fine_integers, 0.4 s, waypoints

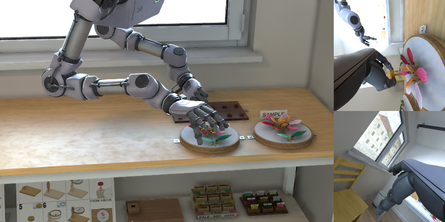R 406 -236 217, 67 -20 -71, 67 -25 70, 96, tips 15 -12 123, 26 105 124, 5 106 125, -16 106 122, -40 102 103. L 256 144 105, 83 4 -55, -15 98 -16, 12, tips 16 -27 124, 22 -64 126, 5 -45 63, -12 -43 56, -28 -40 51. Base. Camera 897 -1605 930, -38 83 -41, 90 43 2
40577,-23555,21700,20034,14241,6172,9600,1502,-1205,12306,2592,10544,12443,500,10635,12532,-1610,10620,12174,-3972,10203,10318,25583,14439,10523,-2587,21417,-783,1182,1558,-2733,12426,2192,-6355,12564,500,-4475,6287,-1181,-4324,5575,-2766,-3979,5098,0,0,0

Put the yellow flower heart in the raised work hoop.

40571,-23566,21674,20034,14240,6172,9600,1499,-1201,12307,2591,10539,12445,500,10631,12533,-1610,10615,12175,-3972,10200,10320,25558,14527,10271,-2545,21107,-801,0,1892,-4767,11807,2094,-4372,11841,500,-4479,6281,-1173,-4332,5578,-2745,-3986,5091,-1,-4,0
